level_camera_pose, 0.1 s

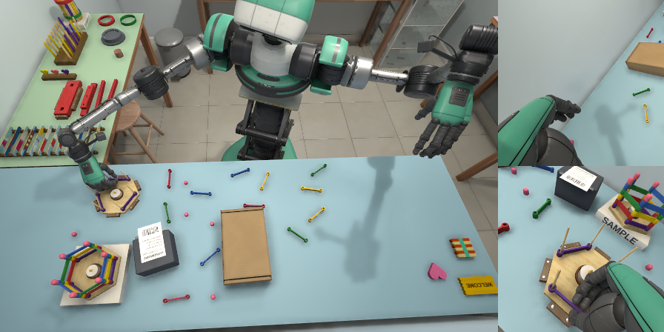R -512 880 424, 17 96 23, 26 18 -95, 6, tips 16 34 124, 22 55 123, 5 55 123, -12 64 121, -28 67 109. L 444 512 382, -1 100 -1, 31 1 95, 96, tips 15 12 123, 21 -106 124, 4 -106 125, -13 -107 122, -28 -104 102. Base. Camera 912, 1 88 48, 100 -1 0
R372720356517596523526518405006t500500500i500500500m500500500r500500500l500500500 L611628346499600499531501595096t500500500i500500500m500500500r500500500l500500500 B500500500

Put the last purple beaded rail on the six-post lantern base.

R372713356517596523526518405010t500499500i500503500m500503500l501499500
